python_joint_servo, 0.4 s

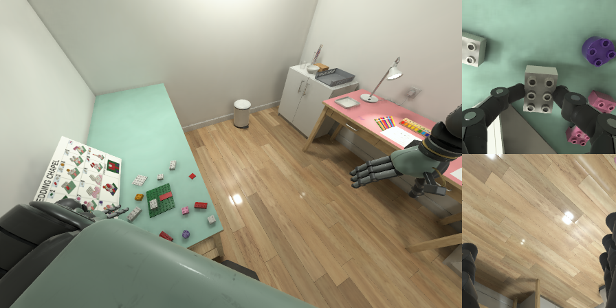R joints -39 134 40 111 -70 27 55, 491 -317 399, 0 0 -100, 0 100 0, 126, tips 0 -75 145, 23 74 147, 0 74 147, -23 74 147. L joints 1 -2 84 105 -6 -103 -74, 121 609 58, 0 0 -100, -100 -8 0, 25, tips 0 23 145, 23 -101 131, 0 -20 147, -23 -102 129. Torso joints 856. Base. Head 20 49. Camera 127 27 799, 62 22 -75, 34 -94 0
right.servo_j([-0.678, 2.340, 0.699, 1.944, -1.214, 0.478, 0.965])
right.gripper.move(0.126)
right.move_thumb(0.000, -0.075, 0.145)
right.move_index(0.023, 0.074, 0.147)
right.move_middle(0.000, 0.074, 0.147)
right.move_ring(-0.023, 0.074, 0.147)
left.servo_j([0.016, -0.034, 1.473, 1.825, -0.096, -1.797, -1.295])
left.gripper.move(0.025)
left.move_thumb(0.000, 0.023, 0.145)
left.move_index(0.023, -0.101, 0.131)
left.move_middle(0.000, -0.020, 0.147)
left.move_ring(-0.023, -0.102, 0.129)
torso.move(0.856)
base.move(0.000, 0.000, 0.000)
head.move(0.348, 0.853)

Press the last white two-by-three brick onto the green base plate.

left.servo_j([0.039, -0.044, 1.364, 1.878, -0.162, -1.844, -1.338])
left.gripper.move(0.010)
left.move_thumb(0.000, -0.001, 0.135)
left.move_index(0.023, -0.102, 0.130)
left.move_middle(0.000, 0.016, 0.128)
left.move_ring(-0.023, -0.105, 0.126)
